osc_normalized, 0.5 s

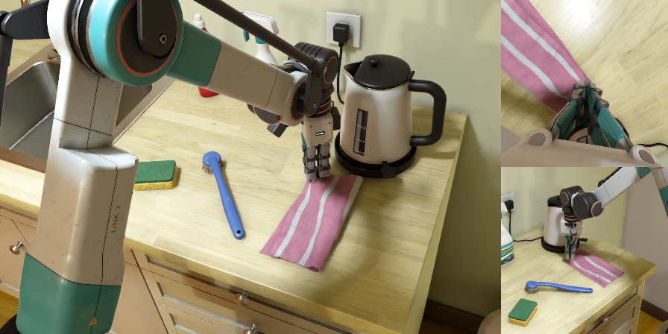R 649 29 960, 0 0 -100, 68 73 0, 6. Camera -9 -417 1722, 53 51 -68, 61 -78 -11

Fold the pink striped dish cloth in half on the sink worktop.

[0.002, 0.017, -0.023, 0.000, 0.000, 0.000, 0.34]
